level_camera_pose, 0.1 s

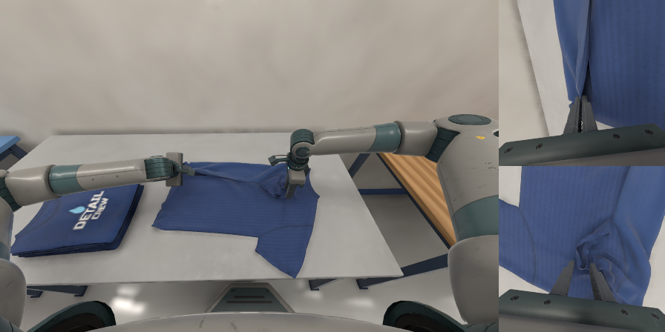R 162 588 384, 1 100 0, 4 0 100, 38. L -289 597 509, 0 77 64, 1 64 -77, 3. Base. Head 0 48. Camera 1433, 0 75 67, 100 0 0
R540647346501600500504500600038 L428649377500577564501564423003 B500500500 E500500

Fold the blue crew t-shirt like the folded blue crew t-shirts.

R541652346501600500504500600038 L428649377500577564501564423004 E500499
